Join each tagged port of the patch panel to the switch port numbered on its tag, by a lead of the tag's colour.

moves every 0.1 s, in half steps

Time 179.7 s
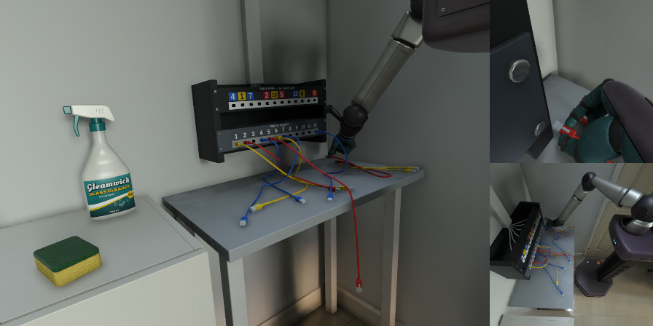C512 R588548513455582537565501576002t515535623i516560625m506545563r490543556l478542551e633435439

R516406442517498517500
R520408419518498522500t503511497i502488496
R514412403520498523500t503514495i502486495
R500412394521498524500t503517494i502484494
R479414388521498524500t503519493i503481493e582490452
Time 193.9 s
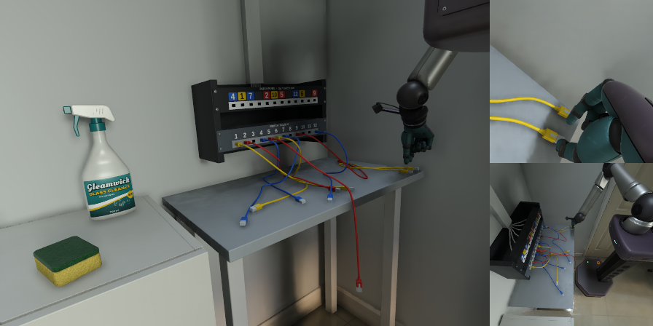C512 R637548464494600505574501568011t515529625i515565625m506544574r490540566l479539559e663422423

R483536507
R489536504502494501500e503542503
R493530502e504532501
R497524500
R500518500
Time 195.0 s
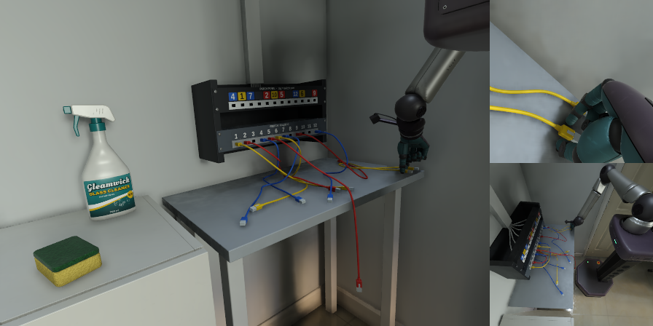C512 R635557466493600505570501571011t515529625i515565625m506544574r490540566l479539559e662430425

Ri500496500
Rt500505500i501494500
Rt500505500i501493500
hold
R497506495t500504499i501494498
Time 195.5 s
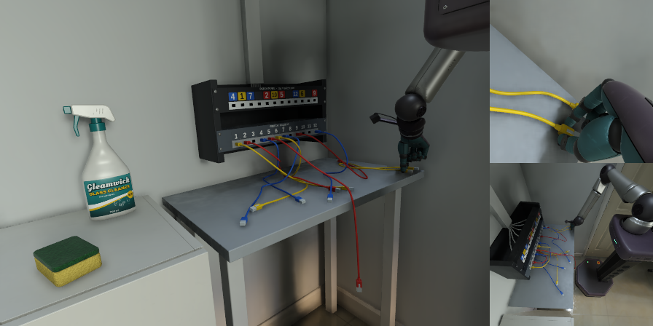C512 R635556466494600506570500571002t516536625i515562627m506544574r490540566l479539559e662429425

Rt500511496i502487495m500500498r500500498l500500498
Rt501518493i503480492m500500497r500500497l501500497
Rt502519492i504479492
R497504495t502520492i504479492m500500497r500500497l501501497
R497498495t502519493m500500497r500500497
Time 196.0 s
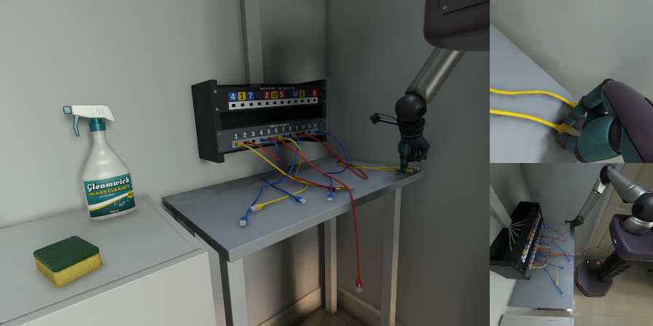C512 R635557466493600506570501571000t515538624i518560626m506544571r490540563l479539556e662430425

R497492497m500500497l500500498
R497484497m500500497r500500497l500500498
R500476497
R500474497t503519493m500500497r500501497l500501498
R500476497
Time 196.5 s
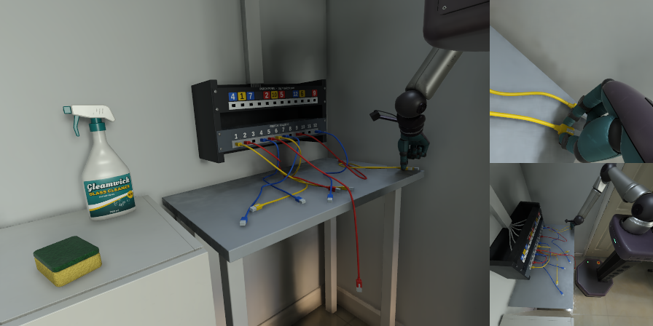C512 R635554465493600505570501571000t515537624i518560626m506544567r490540559l479540553e662427424

R500482497m500500497r500501498l500501498
hold
hold
Rt504519493m500501498r499501499l500501499
hold
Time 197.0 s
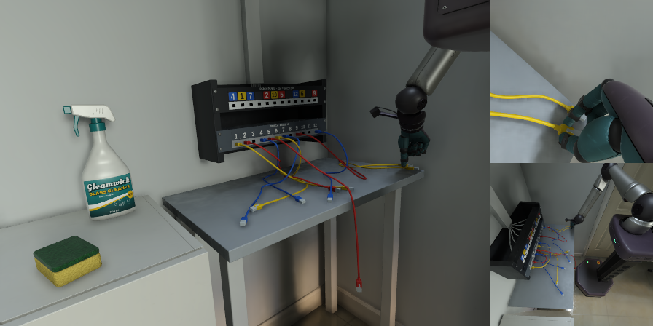C512 R635552465493600505570501571000t515537624i518560626m506544563r490541557l478541551e662425424

hold
hold
R482498487501508498500
R462496474501518498500
R438492459501528498500e473524522
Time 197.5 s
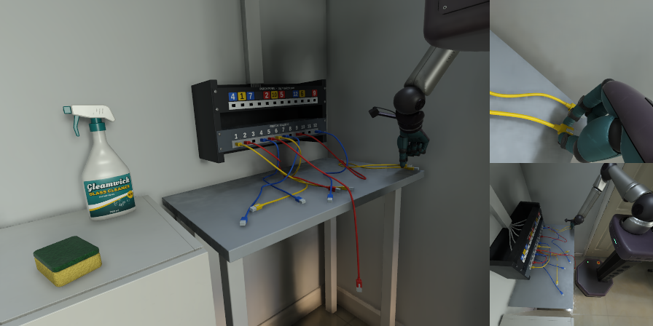C512 R632552464493600505573501569000t516537624i518560626m506545562r490542556l478542551e661425425

R423488448501536498500e468534525
R408492441500540500500
R404500437500544500500
R404510437498544499500t504519493r500501500
R413520442500540497500e438572531
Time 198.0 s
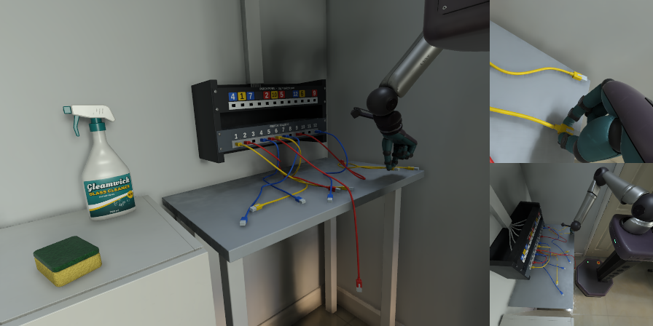C512 R617551454495600507587501549000t516537624i518560626m506545562r490542556l478542551e652434431

R433528455500530497500e453570520
R458534469501520498500e465558512
R479526484500510500500
R491516492t502515495i501485495
Rt501505498i500495498
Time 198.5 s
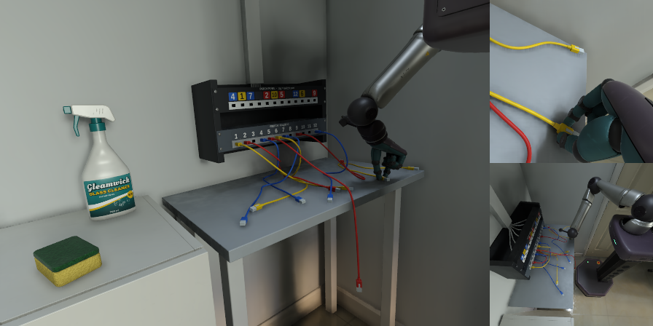C512 R607556447498600508594500533001t518537624i518560626m506545562r490543556l478542551e645444434

Rt500499500i500501500
Rt499497500i500503500
Rt499495500i500505500
Rt498492500i499507500m500499505r500499502l501498504
Rt498494500i498506500m500498507r500498506l500499503
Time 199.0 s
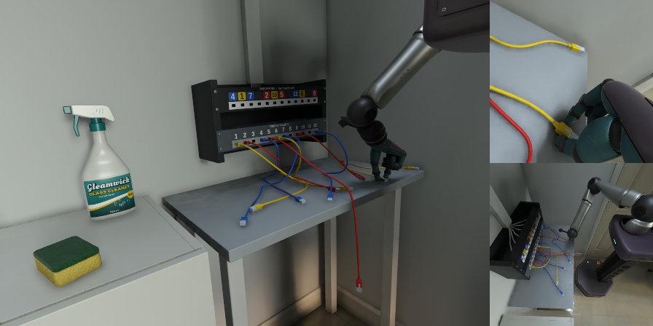C512 R606557447498600508594500533008t518531625i517564626m506545563r490543557l478541551e645444434

Rt498497500i498505500m500499508r500499504l501498506
Rt498499500i497503499m500500506
Rm500500505r500500502l500500503
Rt499500500m500500502l500500502
Rt500503499i501498500m500500502r500499505l500500503
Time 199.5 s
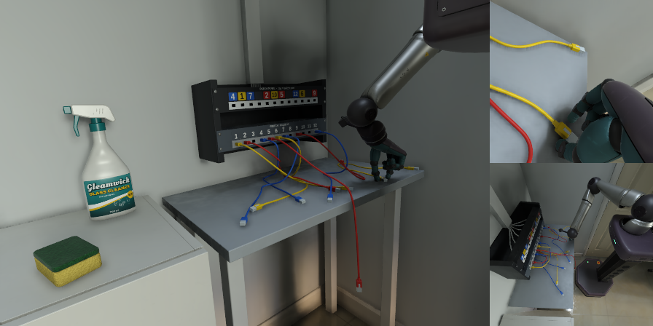C512 R606557447498600508594500533013t516528625i514569625m507543573r490541562l478540557e645444434

Rt500510497i501491498m500500499r500499502l501500501
Rt501517495i503484496m500500497r500500498l501500498
Rt501517494i502483495r500500497
Rt501513496m500500497r500500497
Rt501510497i501490497m500500497r500500497l501501498
